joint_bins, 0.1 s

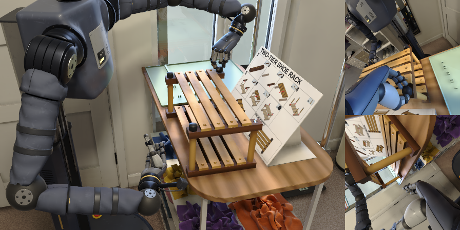R joints -14 32 -14 99 119 -79 55, 290 -99 129, -30 77 56, 24 63 -74, 96, tips 15 -12 123, 21 106 124, 4 106 125, -13 107 122, -28 104 102. L joints 88 53 -95 75 123 -99 -116, 492 321 211, 1 1 -100, 74 67 1, 19, tips 14 -29 125, 24 -64 126, 6 -63 125, -10 -41 66, -21 -39 60. Torso joints 816. Base. Camera 461 -967 806, -10 83 -55, 99 12 -1

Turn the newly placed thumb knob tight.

128 128 128 127 128 128 127 255 128 128 128 128 128 128 128 128 128 128 128 128 128 128 128 131 127 124 128 129 126 122 44 128 128 128 128 128 128 128 128 128 128 128 128 128 128 128 130 128 128 128
